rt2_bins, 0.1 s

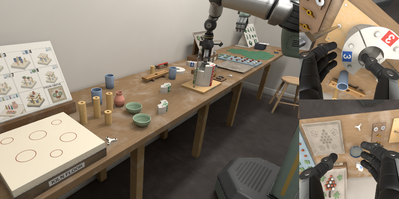R 502 -370 352, 0 0 -100, 0 100 0, 49, tips 0 -35 144, 23 33 146, 0 33 146, -23 33 146. L 556 17 164, -1 -4 -100, -49 87 -3, 52, tips 0 36 145, 23 -34 147, 0 -34 146, -23 -34 147. Base. Camera -112 1311 536, 60 -67 -44, -73 -68 5

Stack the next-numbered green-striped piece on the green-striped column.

0 128 128 128 128 128 128 153 128 128 128 128 128 128 128 128 128 128 128 128 128 130 146 128 128 126 144 128 128 128 128 128 128 128 128 128 128 128 128 128 128 128
